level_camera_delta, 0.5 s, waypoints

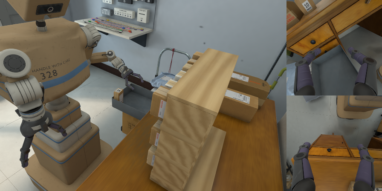R -291 509 371, 0 100 0, 50 0 87, 126, tips 0 -74 146, 0 74 147. L 12 651 1045, 70 41 -58, -71 38 -59, 74, tips 0 46 146, 0 -45 147. Base. Camera 915, 5 58 81, 100 -8 0

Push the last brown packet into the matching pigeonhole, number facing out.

R500500500500500500500t500500500i500500500 L361579606492455556501t500500500i500500500 B500500500
